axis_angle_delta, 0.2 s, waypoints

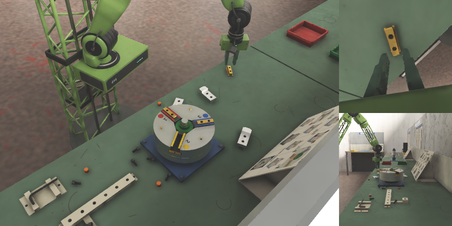R 646 204 34, 0 0 -100, -82 -58 -1, 26. Base. Camera 999 -868 838, -37 59 -72, 84 55 2

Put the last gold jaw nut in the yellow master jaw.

position: 0.0 0.0 -1.6; rotation: -0.36 0.88 -0.30 0.1; gripper: 2.5
base: 0.0 0.0 0.0
